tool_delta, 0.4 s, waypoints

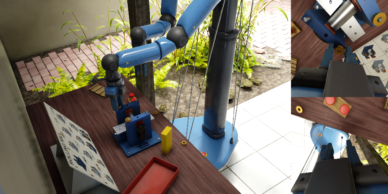R -78 813 1316, 0 100 0, -86 0 52, 35. L -182 798 1021, 1 100 0, -40 0 -92, 30. Base. Camera 1778, -4 60 80, 100 7 0

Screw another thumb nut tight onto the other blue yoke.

R500500500 L500500500500499430494
